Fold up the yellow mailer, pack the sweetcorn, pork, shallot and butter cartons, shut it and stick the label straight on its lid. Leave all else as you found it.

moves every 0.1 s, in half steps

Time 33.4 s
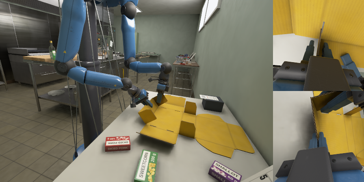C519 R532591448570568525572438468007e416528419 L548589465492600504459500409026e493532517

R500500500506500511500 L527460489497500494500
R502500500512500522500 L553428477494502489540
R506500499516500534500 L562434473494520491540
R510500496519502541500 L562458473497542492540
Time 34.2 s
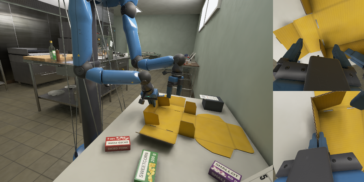C519 R536589446531585542591488460007e436532424 L570575456500600500416500446088e507528506

R510506496516502536500 L543500481500562500500
R506508497511500529500 L546500482500562498500
R504508499508500521500 L546500482500560498500
R500508500504502513500 L543500481500560500500
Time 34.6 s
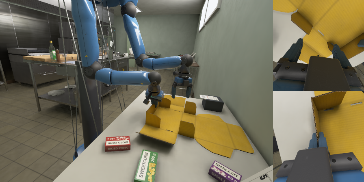C519 R538588445516586549591507460007e449532424 L580576452500600500400500490088e515525501

R498508500501502508500 L543500481500562500500
L546502482500560500500
L555508479500554498500
L559518476500544498500
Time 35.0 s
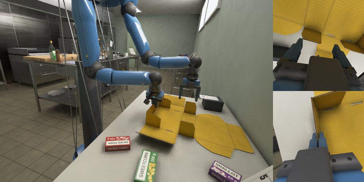C519 R538588445515586549591507460007e450532423 L591577447500600500406500533088e525519495

L540536483500526500500
L513550494
L500552500
L498544500
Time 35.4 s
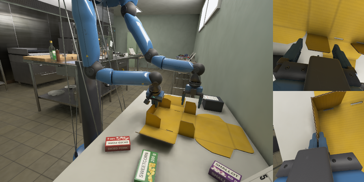C519 R538588445515586549591508460007e450532423 L595588446500600500409499540088e531515492

L500526500
hold
L500500500
hold
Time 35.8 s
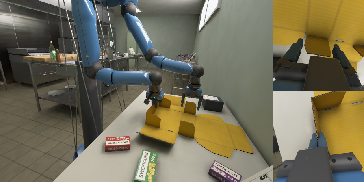C519 R538588445515586549591508460007e450532423 L594590446500600500408500540088e531514491

L498500500
L491500497500502500500
L484498499500504500500
L482492501
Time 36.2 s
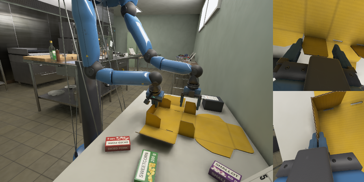C519 R538588445515586549591508460007e450532423 L592589446500600500409500542088e529515492

L485486505
L481484509
L479480510
L476480512
